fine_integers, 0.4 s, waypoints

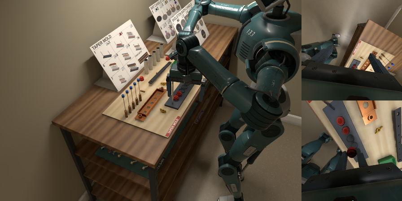R 400 -41 996, -1 -1 -100, 86 -51 0, 29. L 350 349 1158, 0 0 -100, 100 -7 0, 110. Base. Camera 281 1065 1742, 21 -73 -65, -97 -23 -5
39972,-4129,99560,27233,15611,-147,2878,34991,34936,115768,-22950,-21436,-12,11000,0,0,0

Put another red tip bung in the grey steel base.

40737,-2519,91705,27297,15659,-84,1773,34993,34940,115761,-23090,-21248,-36,11000,-55,-32,-1
